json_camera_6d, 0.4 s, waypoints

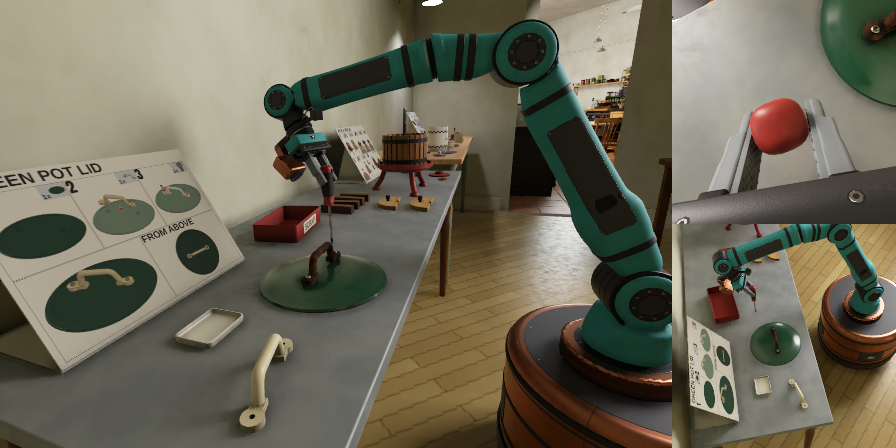R -23 -114 906, 49 87 -8, -58 25 -77, 32. Camera 319, -5 -96 -28
{"arm": {"position": [-0.023, -0.114, 0.906], "rotation": [0.648, -0.427, -0.631, -0.583, 0.255, -0.771], "gripper": 0.032}}

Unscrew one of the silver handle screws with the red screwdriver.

{"arm": {"position": [-0.021, -0.109, 0.905], "rotation": [0.703, -0.316, -0.637, -0.582, 0.260, -0.770], "gripper": 0.028}}
